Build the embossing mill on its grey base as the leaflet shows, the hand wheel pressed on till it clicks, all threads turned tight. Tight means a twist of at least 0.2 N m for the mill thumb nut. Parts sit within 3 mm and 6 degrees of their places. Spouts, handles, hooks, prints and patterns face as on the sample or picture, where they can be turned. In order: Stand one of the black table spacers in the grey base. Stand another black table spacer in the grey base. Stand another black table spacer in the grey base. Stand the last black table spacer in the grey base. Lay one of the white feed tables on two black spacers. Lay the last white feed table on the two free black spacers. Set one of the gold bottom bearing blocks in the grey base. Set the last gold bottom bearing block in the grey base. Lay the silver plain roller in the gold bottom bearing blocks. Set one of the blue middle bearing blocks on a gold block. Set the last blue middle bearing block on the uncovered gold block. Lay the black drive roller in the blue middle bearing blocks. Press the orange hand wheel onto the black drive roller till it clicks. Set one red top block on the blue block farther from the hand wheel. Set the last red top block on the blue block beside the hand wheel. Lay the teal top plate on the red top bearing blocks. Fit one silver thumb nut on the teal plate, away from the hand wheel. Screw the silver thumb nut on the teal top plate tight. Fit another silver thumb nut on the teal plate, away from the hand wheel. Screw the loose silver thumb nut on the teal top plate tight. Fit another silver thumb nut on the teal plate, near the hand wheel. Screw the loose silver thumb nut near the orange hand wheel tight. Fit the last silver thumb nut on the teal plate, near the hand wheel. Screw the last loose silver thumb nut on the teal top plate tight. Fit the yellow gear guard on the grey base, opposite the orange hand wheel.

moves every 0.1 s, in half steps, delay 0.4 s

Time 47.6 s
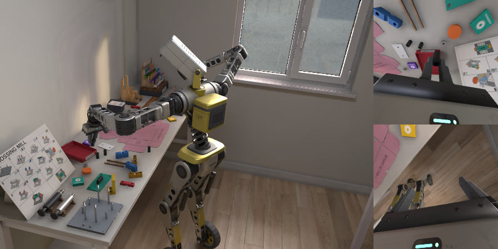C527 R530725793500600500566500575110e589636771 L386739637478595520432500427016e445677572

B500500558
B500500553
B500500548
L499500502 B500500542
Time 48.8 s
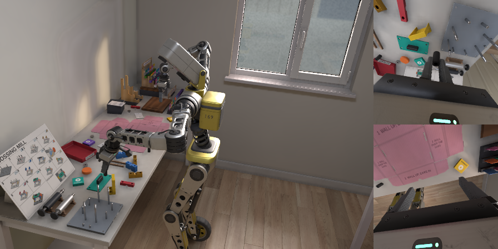C527 R472725778500600500523500597110e534636786 L418739573471595508474500403016e501677543

hold
L502502487
L505504473
L509506451
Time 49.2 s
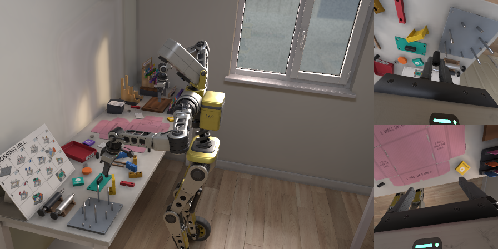C527 R471725778500600500522500597110e534636786 L418739572471595507475500403016e502677543

L511508429
L514510411
L517512401499500502500
L515518404
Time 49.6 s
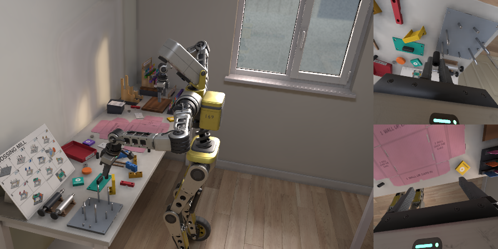C527 R471725778500600500522500597110e534636786 L419739568471596507475500403016e503677543

L514524415e509504500
L509538437e498510499
L507548461
L503552481
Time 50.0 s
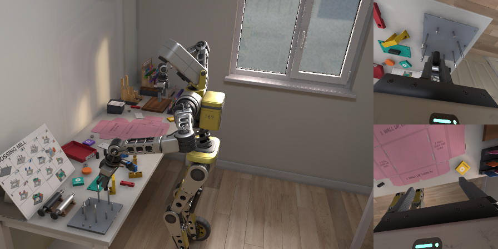C527 R471725778500600500522500597110e534636786 L423742545471595507475500403016e510675543

L501550494
L500538500
L500522500
L500510500
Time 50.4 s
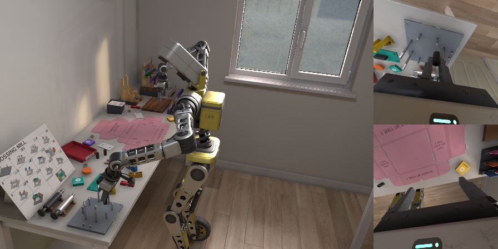C527 R471725778500600500522500597110e534636786 L424752535471595507475500403016e508677543

hold
hold
hold
hold
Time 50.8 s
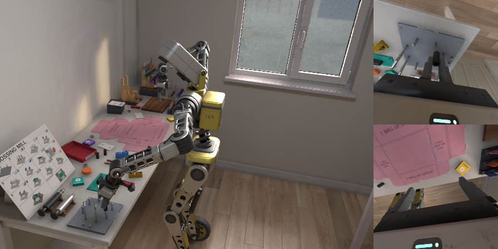C527 R471725778500600500522500597110e534636786 L424758535471595507475500403016e506677543

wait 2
L501502503
L500504504
L499506506497500501500
L499508506
L499510502
L500512500
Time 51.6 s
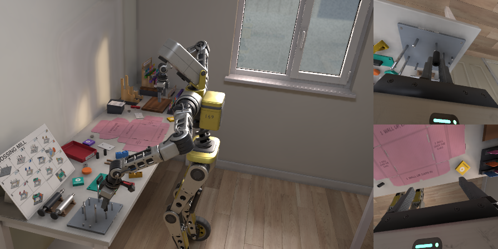C527 R471725778500600500522500597110e534636786 L424759536471595507475500403016e506677543

L500512500
L500510500
hold
hold
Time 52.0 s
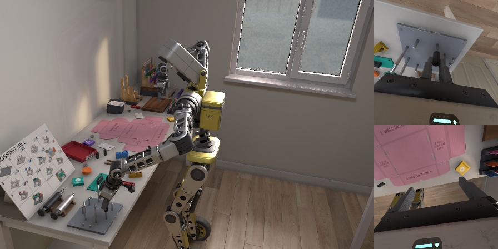C527 R471725778500600500522500597110e534636786 L424760536470595506475498403016e505677543

hold
L500506500
L500516500
L500526500502498501500
L500532500
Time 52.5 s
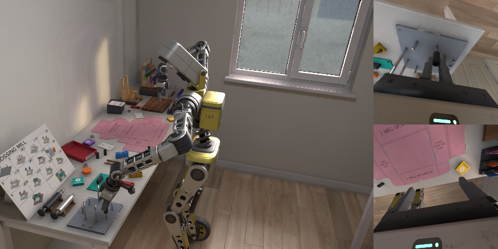C527 R471725778500600500522500597110e534636786 L424762536470595506475498403016e504677543

L500530500500500500500
L500524500
L500516500
L500510500
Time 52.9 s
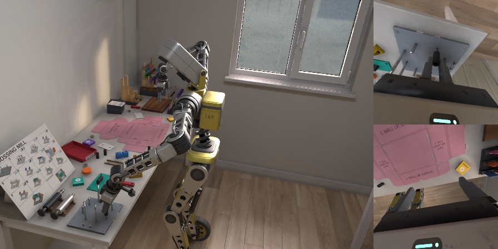C527 R471725778500600500522500597110e534636786 L424766536470595507476499403016e503678543

hold
hold
L500502500500500500512
hold
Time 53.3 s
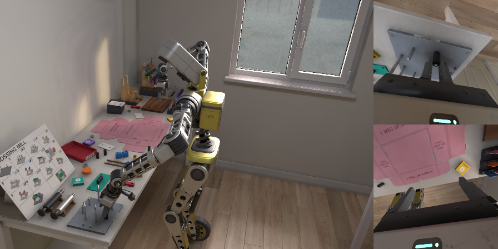C527 R471725778500600500522500597110e534636786 L424771536470595506476499403016e500678543

L500500500
hold
hold
hold
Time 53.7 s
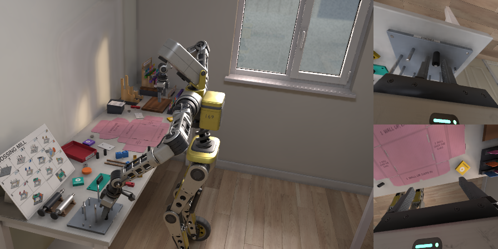C527 R471725778500600500522500597110e534636786 L424771536470595506476499403028e499679543

L501490498
L501478498
L500462500
L499446502
L499430502e532500498
L499420502e531500500
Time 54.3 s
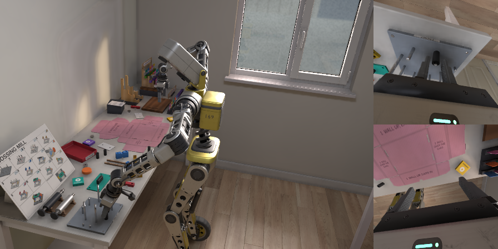C527 R471725778500600500522500597110e534636786 L424769536470595506476499403028e501678543

L498424508501500498500
L497434519
L492454538499500497500
L487476556499500497510
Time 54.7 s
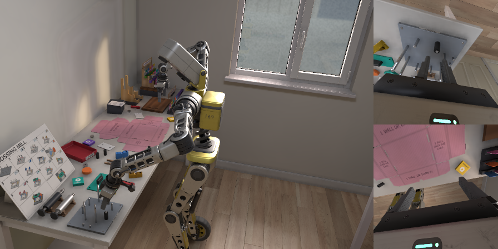C527 R471725778500600500522500597110e534636786 L424754536470595506476499403028e508677543

L481496576500500496500
L479510590499500493500
L479516599499500493500
L479518599499500493500
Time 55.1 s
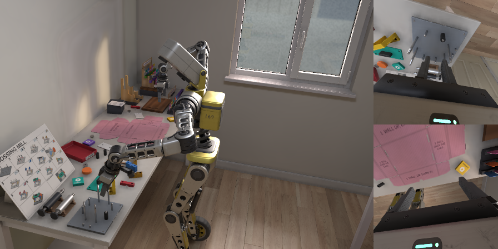C527 R471725778500600500522500597110e534636786 L423744544472596506476499403038e509676543

L479518599498500495500
L479518599500500496500
L479518599501500494500
L479516599499500493500
